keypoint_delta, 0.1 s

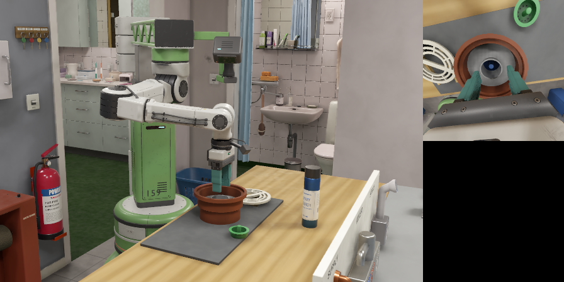R 37 471 1427, 0 100 0, -44 0 -90, 58. Base. Camera 591, 0 22 97, 100 -1 0

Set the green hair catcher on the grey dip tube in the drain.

R513483466487500472514501529 B500500500
